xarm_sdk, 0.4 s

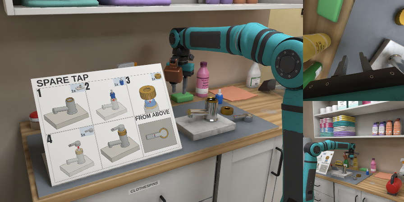R 722 34 110, 0 1 -100, -74 -67 -1, 36. Base. Camera -275 599 486, 86 -37 -35, -40 -92 0
arm.set_servo_cartesian([722.0, 34.4, 109.8, -179.6, 0.3, -47.9])
arm.set_gripper_position(277)
base.move(0.0, 0.0, 0.0)

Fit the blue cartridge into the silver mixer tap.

arm.set_servo_cartesian([729.6, -78.8, 109.1, -180.0, -0.1, -42.2])
base.move(0.0, -0.1, 0.0)
